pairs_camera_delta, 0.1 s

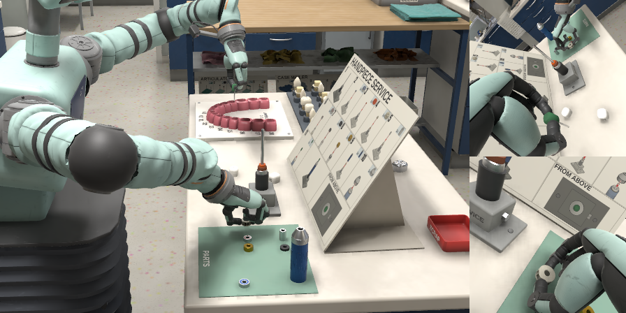R 24 134 1252, 1 76 65, 100 -5 4, 8, tips 15 24 91, 15 52 92, 6 37 54. L 3 -152 1476, 1 92 40, -40 -37 84, 4, tips 15 -27 90, 16 -48 92, 5 -38 54. Base. Camera 642, 0 -91 -40

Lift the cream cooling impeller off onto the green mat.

R: position x=+0 y=+12 z=+6 rotation rx=-0.1 ry=+0.0 rz=-0.1 grip=-8 thumb thumb_x=+0 thumb_y=+3 thumb_z=-1 index index_x=+1 index_y=-4 index_z=-2 middle middle_x=+0 middle_y=+0 middle_z=+0 | L: position x=+0 y=+0 z=+0 rotation rx=-0.1 ry=+0.0 rz=+0.0 grip=-4 thumb thumb_x=+0 thumb_y=-3 thumb_z=-1 index index_x=+0 index_y=+4 index_z=-2 middle middle_x=+0 middle_y=+0 middle_z=+0 | base forward=+0 left=+0 turn_left=+0.0
